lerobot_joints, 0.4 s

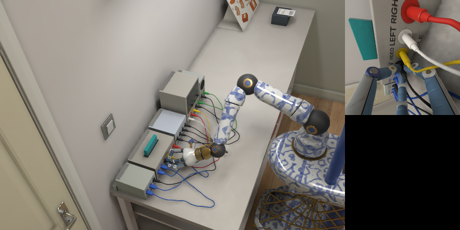R joints 10 69 53 108 16 -58 152, 649 299 867, 86 32 -40, -49 32 -81, 6, tips 0 -12 144, 9 6 145, -9 5 145. Torso joints 513. Base. Camera 68 1230 2287, 35 -61 -71, -90 -43 -8
{"j1.pos": 10.2, "j2.pos": 69.3, "j3.pos": 52.6, "j4.pos": 108.4, "j5.pos": 16.1, "j6.pos": -57.6, "j7.pos": 152.2, "grip.pos": 4, "thumb_x.pos": 0.0, "thumb_y.pos": -11.7, "thumb_z.pos": 143.8, "index_x.pos": 9.3, "index_y.pos": 6.0, "index_z.pos": 144.6, "middle_x.pos": -9.4, "middle_y.pos": 4.7, "middle_z.pos": 144.7, "t1.pos": 513.2, "forward.pos": 0.0, "left.pos": 0.0, "turn_left.pos": 0.0}

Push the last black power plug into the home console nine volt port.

{"j1.pos": 9.9, "j2.pos": 69.8, "j3.pos": 52.4, "j4.pos": 106.6, "j5.pos": 16.2, "j6.pos": -56.5, "j7.pos": 151.8, "grip.pos": 8, "thumb_x.pos": 0.0, "thumb_y.pos": 5.5, "thumb_z.pos": 133.5, "index_x.pos": -15.2, "index_y.pos": -9.2, "index_z.pos": 125.8, "middle_x.pos": 15.6, "middle_y.pos": -9.3, "middle_z.pos": 125.8, "t1.pos": 513.1, "forward.pos": 0.2, "left.pos": 0.0, "turn_left.pos": 0.0}
